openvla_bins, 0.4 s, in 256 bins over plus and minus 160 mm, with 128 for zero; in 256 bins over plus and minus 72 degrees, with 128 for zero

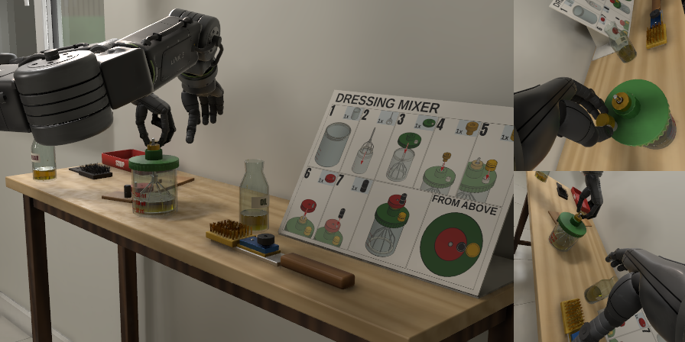R -104 -64 1179, 0 95 30, 5 -30 95, 81, tips 13 -25 94, 17 104 95, 3 104 96, -11 105 93, -24 99 76. L -217 -63 1476, 0 98 20, -99 -3 14, 15, tips 13 -25 104, 20 -53 105, 5 -54 105, -9 -36 47, -18 -35 43. Base. Camera 394, 1 -98 -21

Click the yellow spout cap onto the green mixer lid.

128 128 128 128 128 128 255 128 128 128 128 128 128 128 128 128 128 128 128 128 128 128 128 128 128 128 128 128 1 129 129 129 128 128 128 128 128 128 128 128 128 128 128 128 128 128 128
